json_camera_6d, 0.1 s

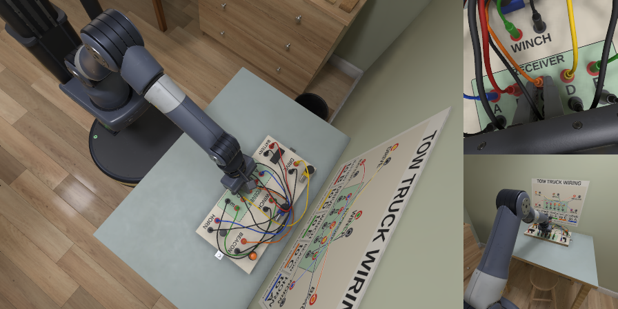R 54 110 794, 34 56 76, -60 75 -29, 10. Base. Camera 831, 7 -31 -95
{"arm": {"position": [0.054, 0.110, 0.794], "rotation": [0.727, 0.354, -0.588, -0.596, 0.751, -0.285], "gripper": 0.010}, "base": [0.000, 0.000, 0.000]}

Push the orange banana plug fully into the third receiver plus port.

{"arm": {"position": [0.054, 0.110, 0.794], "rotation": [0.724, 0.353, -0.593, -0.596, 0.752, -0.279], "gripper": 0.021}, "base": [0.000, 0.000, 0.000]}
